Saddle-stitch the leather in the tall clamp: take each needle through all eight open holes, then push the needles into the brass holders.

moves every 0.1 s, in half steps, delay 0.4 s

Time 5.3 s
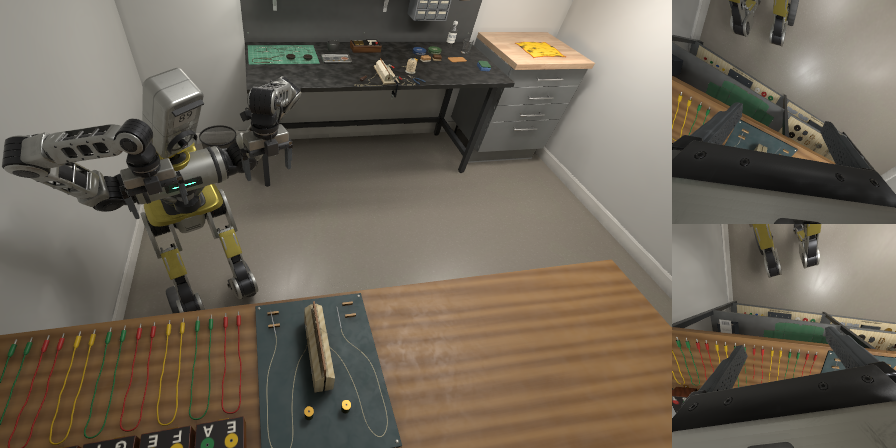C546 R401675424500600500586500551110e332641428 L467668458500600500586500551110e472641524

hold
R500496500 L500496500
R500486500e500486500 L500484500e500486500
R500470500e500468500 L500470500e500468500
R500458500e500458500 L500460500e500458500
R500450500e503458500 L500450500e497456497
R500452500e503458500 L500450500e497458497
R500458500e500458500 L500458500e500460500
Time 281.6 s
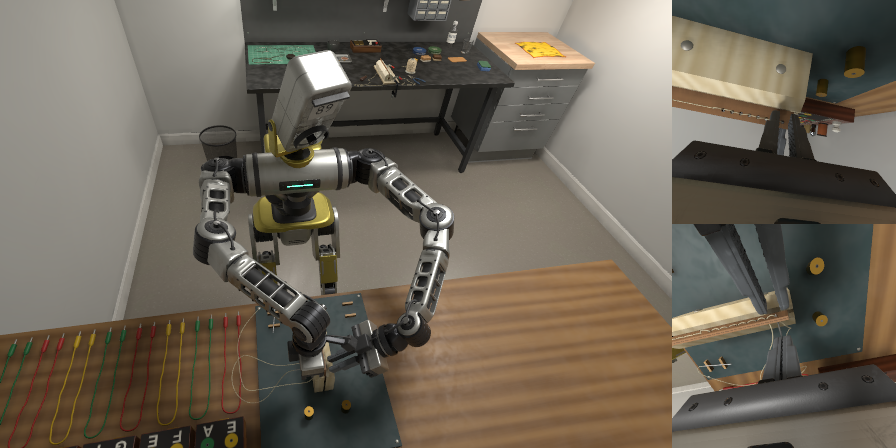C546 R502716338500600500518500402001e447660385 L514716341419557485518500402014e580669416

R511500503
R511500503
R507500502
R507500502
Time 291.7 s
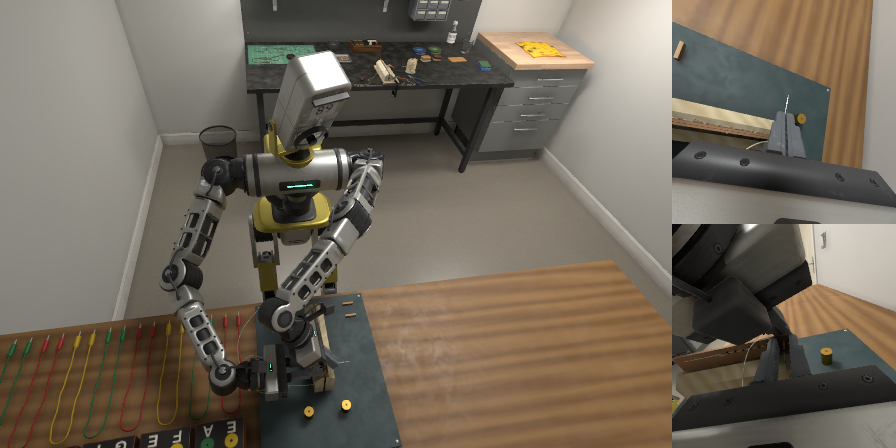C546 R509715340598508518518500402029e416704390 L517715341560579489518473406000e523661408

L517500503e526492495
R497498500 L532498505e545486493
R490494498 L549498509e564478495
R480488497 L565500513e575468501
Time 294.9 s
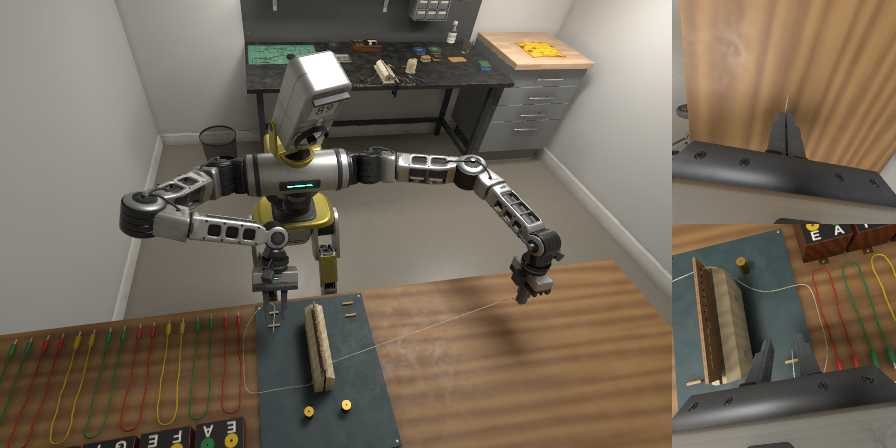C546 R478716371500582443401492488030e411647390 L650720392511598485518483403000e613664466

R500514506
hold
hold
R498508507500500500484
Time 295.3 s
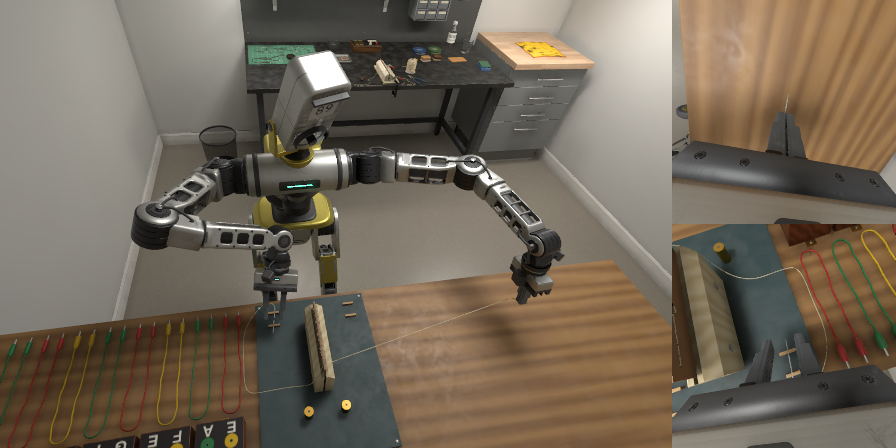C546 R476726375495581441400491496030e417652387 L650720392511598485518483403000e613664466

R497518514e507504496
R497528520e513510493
R496534523e513520491
R497532517e512522492
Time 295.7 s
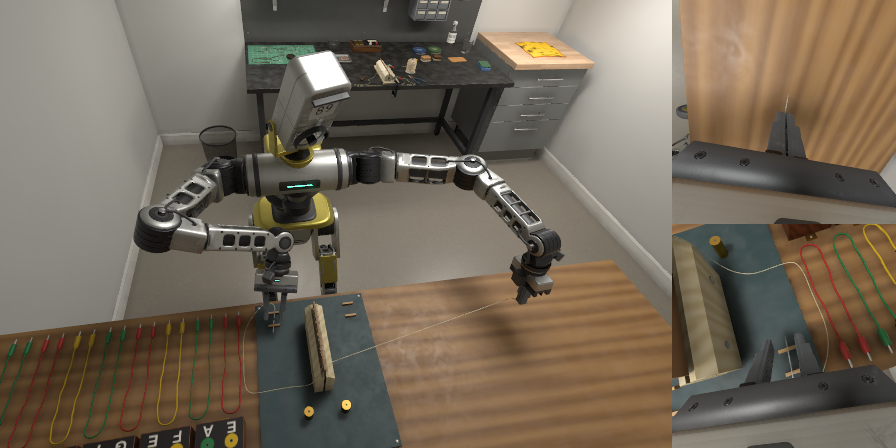C546 R476727376495581441400491496030e417653387 L650720392512598485518483403000e613664466

R498528507e510516493
R500522503
R500518500
hold
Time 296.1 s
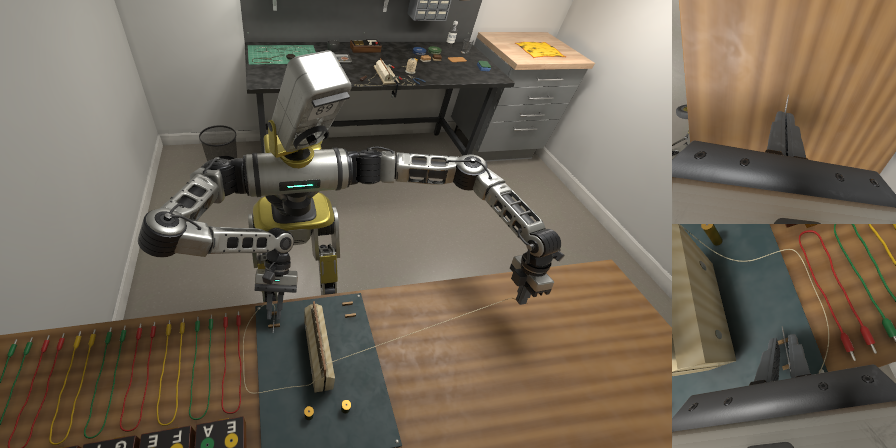C546 R476733380496581441400491496014e419656385 L650720392512598485518483403000e613664466

R500502500
hold
hold
R500500500500500500486
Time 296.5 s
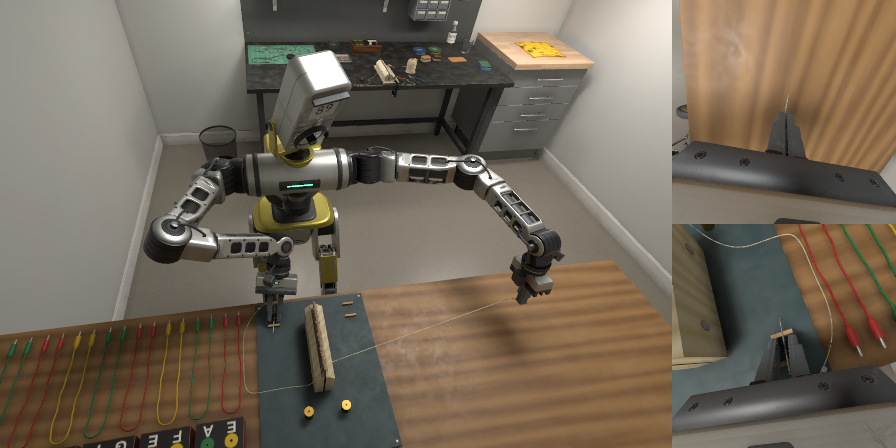C546 R475738381495581441400491496014e421659384 L650720392512598485518483403000e613664466

hold
hold
hold
hold
hold
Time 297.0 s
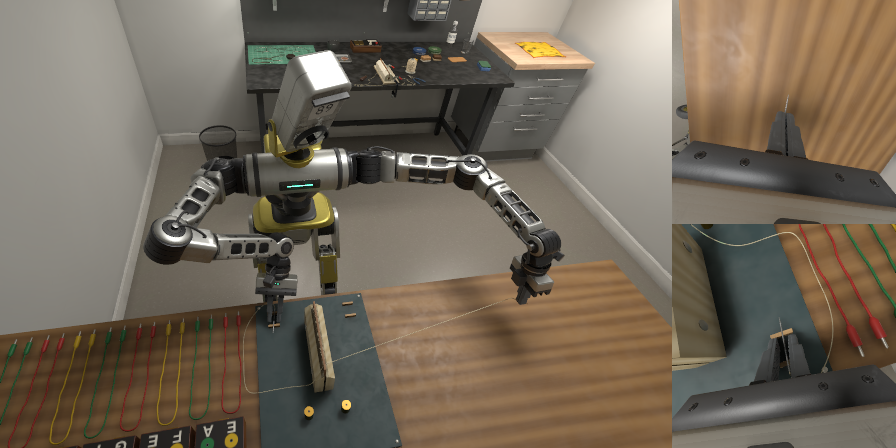C546 R475738381495581441400491496005e421659384 L650720392512598485518483403000e613664466

R502494496504500502500
R502484490510500502500
R503470483516500502500
R502458476523500504500
R498454472525502504500
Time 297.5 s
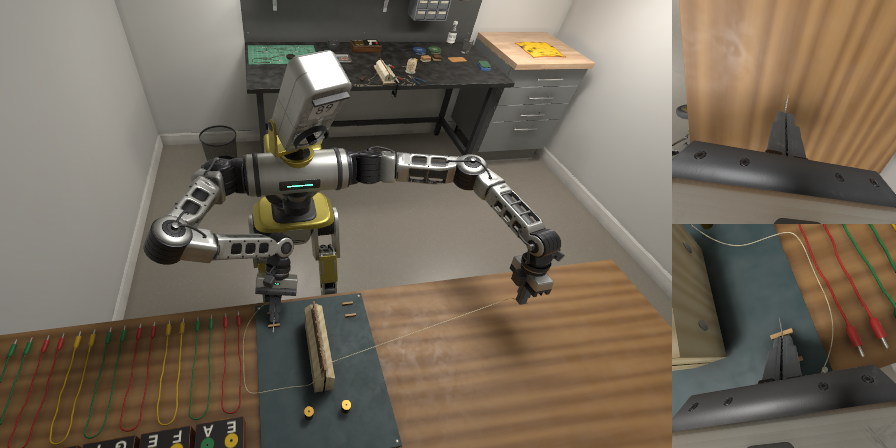C546 R475738381495581441400491496001e421659384 L650720392512598485518483403000e613664466

R488456470523506501500
R460468469517516495500
R430482470509526489500e420498531
R403490464503536486500
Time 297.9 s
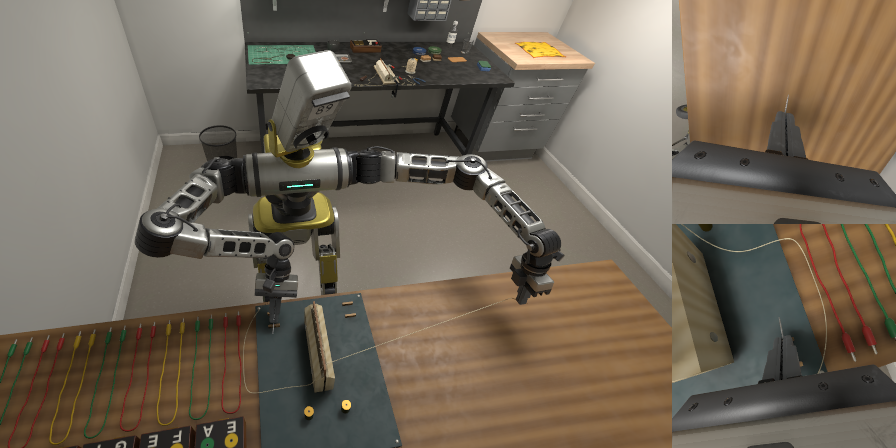C546 R476732377494587451401490495001e416654386 L650720392511598485518483403000e613664466

R387494461502542484500
R379494462503544483500
R378494461503544483500
R378494461503546486500e420526572
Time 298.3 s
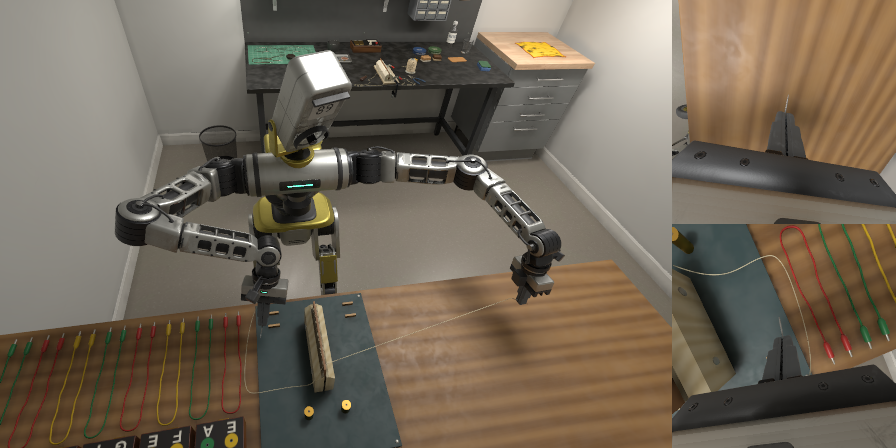C546 R467725371492593464400494505001e403652392 L650720392511598485518483403000e613664466

R378494461503546486500e440522567
R380494459503546486500
R380494459502546487500
R380494459503546489500
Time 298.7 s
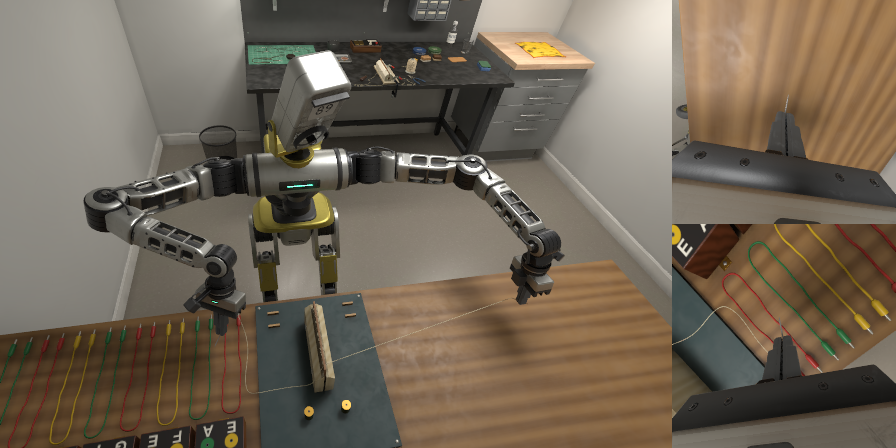C546 R441723362494595468407506537001e379658406 L650720392511598485518483403000e613664466

R380494459503548489500
R379494462503548489500
R379492462503546489500
R384492461503544489500e503494494
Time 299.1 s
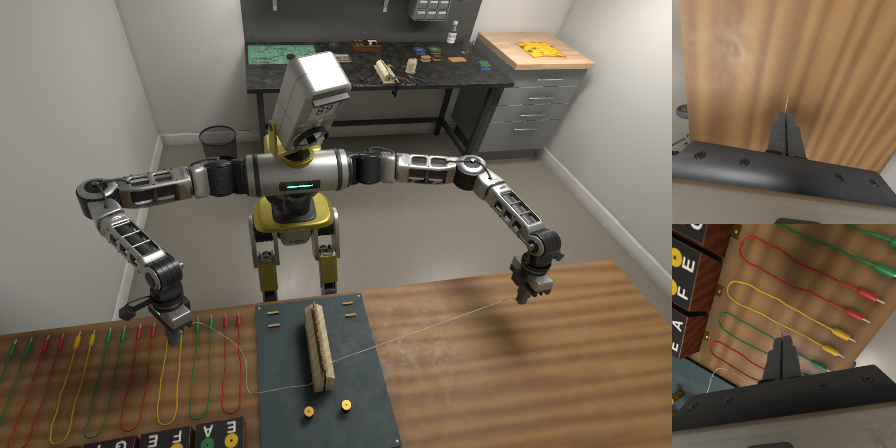C546 R414722353494596473427514567001e368664420 L650720392511598485518483403000e613664466

R392494464503542492500e509488483
R409494473502532496500
R428496482500520497500
R451498491
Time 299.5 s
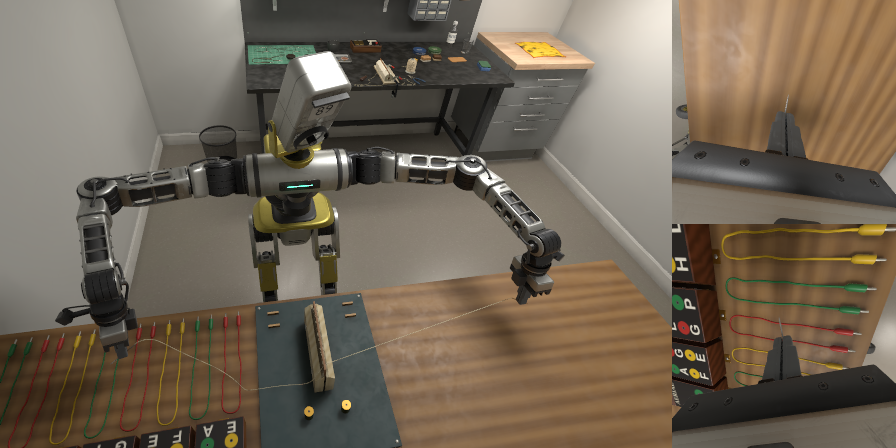C546 R387721345495597478457518589001e365667424 L650720392511598485518483403000e613664466

R468500498
R483500499
hold
hold
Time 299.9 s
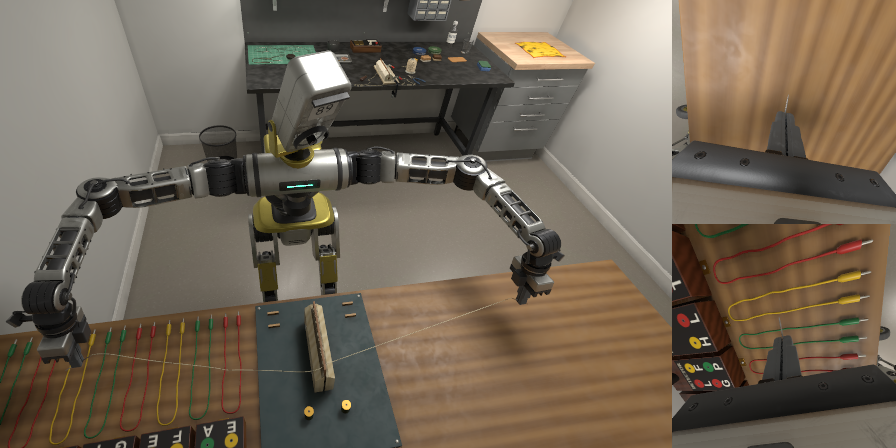C546 R367720339495598481481518597001e366666422 L650720392511598485518483403000e613664466

hold
hold
R513500499500502497500 L489500494499498501500
R527500497500504494500 L476500487496496504500
R551498493498508489500 L455498476493494510500
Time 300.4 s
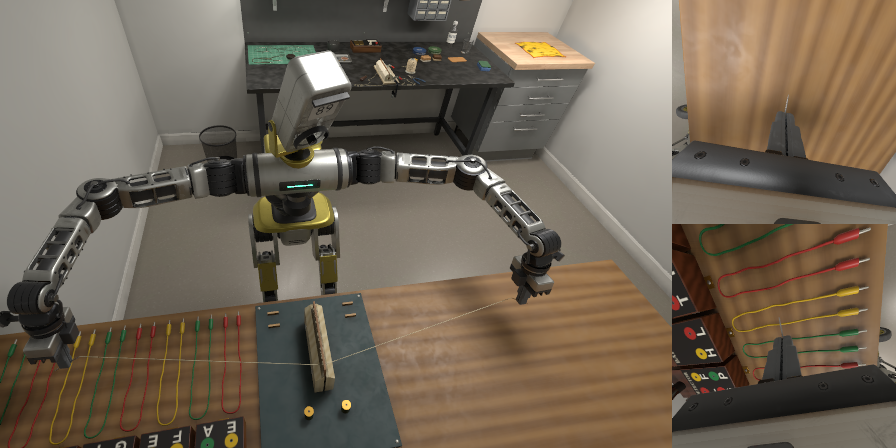C546 R362720339495598481482518597001e366666422 L650720392511598485518483403000e613664466

R575496490495510483500 L433498464490490515500e499494499
R599496489494512476500 L410498450485486522500e499494496
R619498487494514470500 L391496443484486526500e499498490
R631496484495516469500 L384494438484486529500e498500486
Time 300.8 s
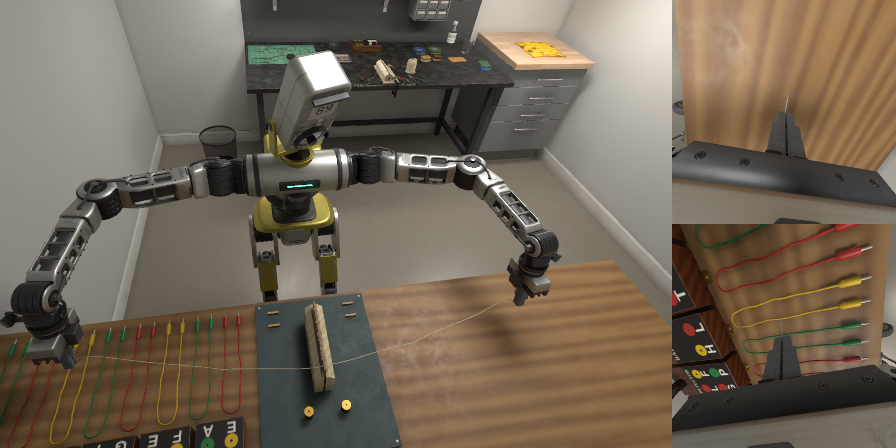C546 R366720338497598481485519597001e367666421 L647720390510598483520481404000e613664466

R633494484497514467500 L380494437484486529500e495494480
R635494486498514466500 L380496437485486531500e494494476
R632494486498514466500 L380494437486486529500
R633492484498512466500 L380494437488488531500
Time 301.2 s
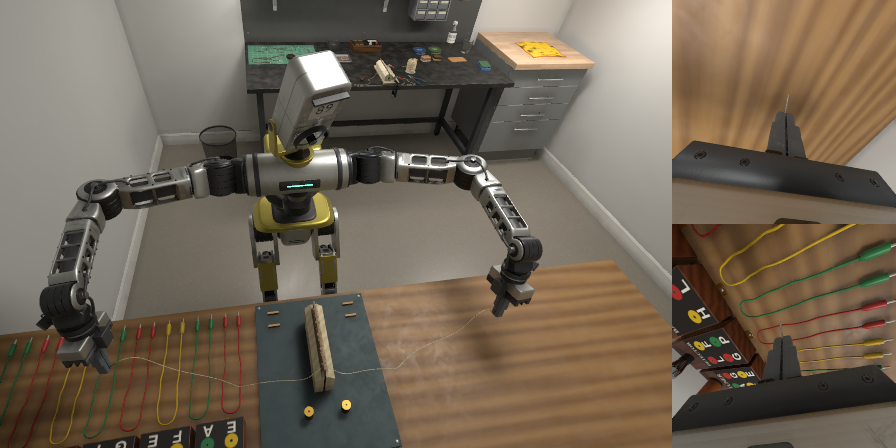C546 R390719336514596476499525597001e367666420 L626719379495596472533476409000e613663465

R632494486501510466500e528492465 L382494438489490532500
R632492486502508468500 L382492438489492532500
R632492486502508468500 L382492438489492532500
R632492486502508468500 L382492438489492532500
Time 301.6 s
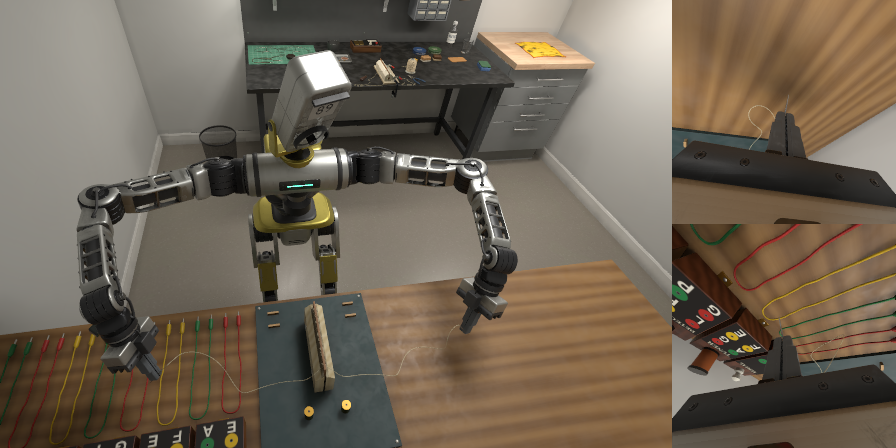C546 R419717332534590472515525596001e371665414 L599718365478589461549475416000e612662460

R632492486504506466500 L382492438492494532500
R632492486505504468500 L382492438493496531500
R629492486507504469500 L383494440493498531500
R624494485507502472500 L389496443495498530500
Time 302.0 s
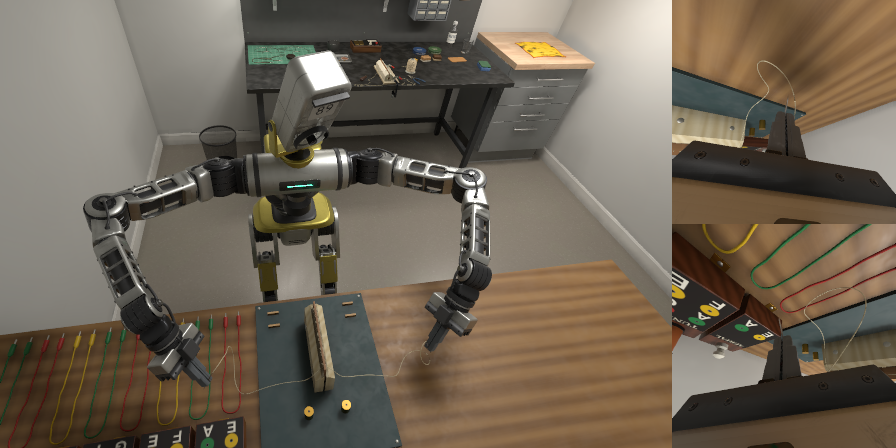C546 R449716329553579470527517595001e378664406 L573717352460579452559483422000e608663450

R612500485505500476500 L400500446496500525500
R591512486502500484500 L422510452497500517500
R568522485500500492500 L442522461497500508500
R550526486 L457526469
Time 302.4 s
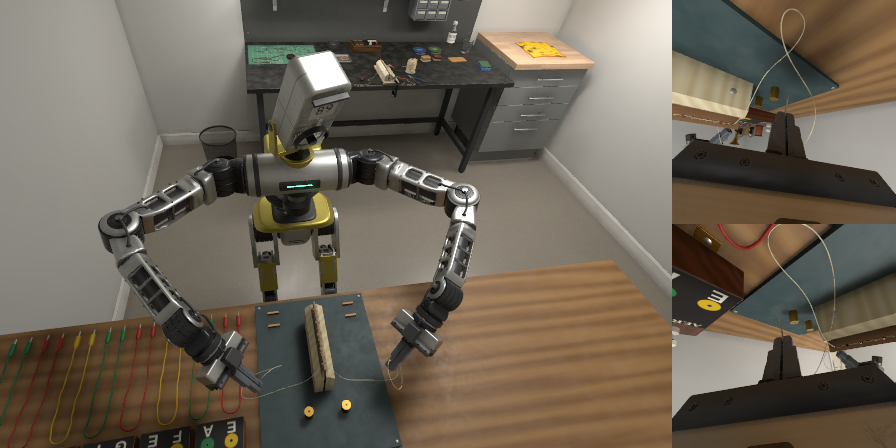C546 R478714326570566472533505594001e390667395 L546715338444565448564494424000e601667436

R539526486 L465526472
R530522488 L474522478
R523518492 L482516484500500500500
R513510496 L492510491
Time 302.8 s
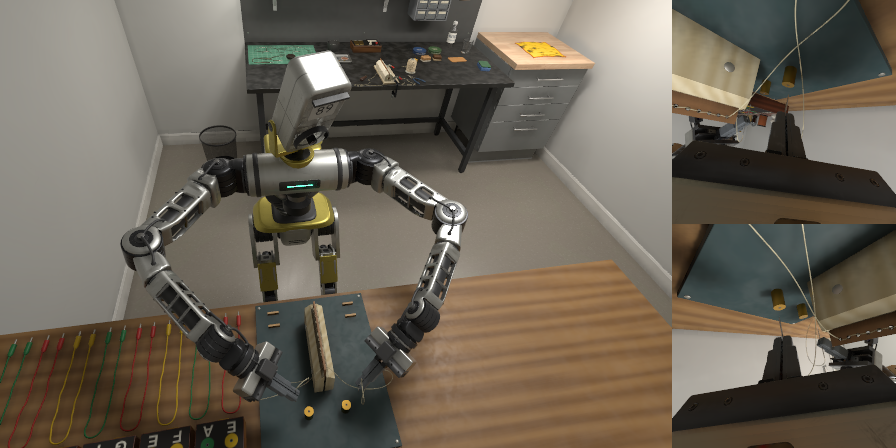C546 R498718322576559473533500594001e405673387 L529719328438557447565500424000e590674423

hold
hold
hold
hold
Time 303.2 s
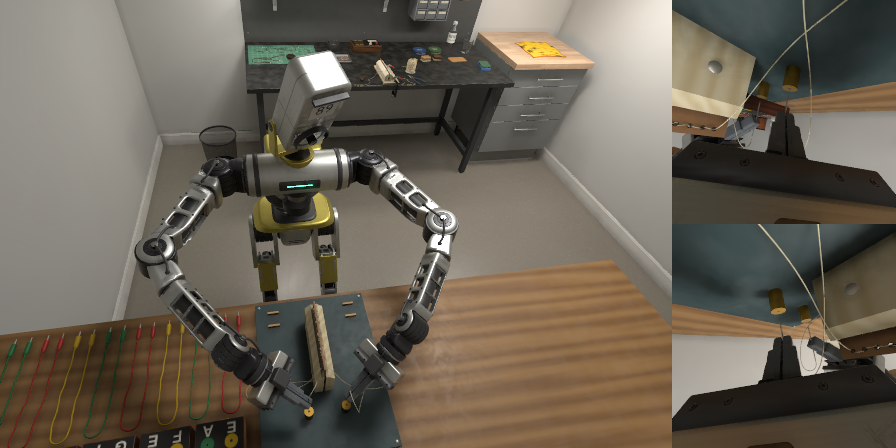C546 R503722320576559473533500594001e411676385 L525723324438557447565500424000e585677420

hold
L500502500
R499502499 L500504500499500501500
R499506499500500497500 L500506500
R499510501 L501508501
R499510501 L500510500
R500508500 L500510500
